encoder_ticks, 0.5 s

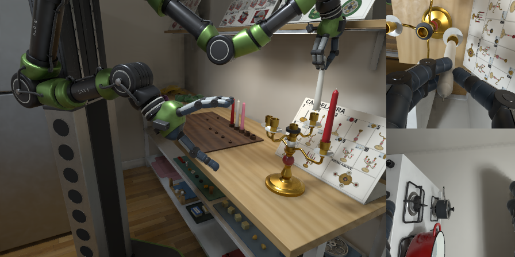R joints 10 -36 141 0 -62 0, 437 -286 342, 97 -18 -14, 14 -2 99, 126, tips 0 -75 146, 12 74 147, -12 74 147. L joints -10 47 82 -28 -101 -141, 713 152 446, -2 -4 -100, 76 65 -5, 3, tips 0 10 145, 12 -7 147, -12 -14 146. Torso joints 816. Base. Camera 504 -754 535, -23 90 -36, 97 25 0
2163,1634,3653,2043,1337,2052,126,0,-75,146,12,74,147,-12,74,147,1933,2581,2981,1730,901,439,3,0,10,145,12,-7,147,-12,-14,146,816,0,0,2048

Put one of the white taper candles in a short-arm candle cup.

2163,1634,3653,2043,1337,2052,126,0,-75,146,12,74,147,-12,74,147,1934,2575,2982,1735,910,442,0,0,5,143,12,-6,146,-12,-6,143,816,0,0,2048
